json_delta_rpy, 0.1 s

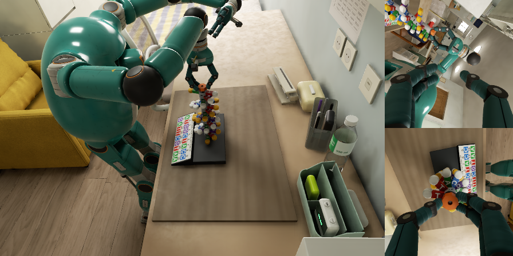R 423 -117 1047, 0 0 -100, -99 12 0, 22, tips 0 -19 145, 12 20 147, -12 19 146. L 478 132 1146, -35 -94 0, 47 -17 87, 40, tips 0 29 145, 12 -28 147, -12 -28 146. Base. Camera 498 -885 1588, -13 71 -69, 99 6 -13

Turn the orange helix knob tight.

{"right": {"position": {"x": -0.3, "y": -0.3, "z": 0.0}, "rotation": {"roll": 0.0, "pitch": 0.0, "yaw": -11.7}, "grip": 0.05, "thumb": {"thumb_x": 0.0, "thumb_y": 1.4, "thumb_z": -0.3}}, "left": {"grip": 0.32}}
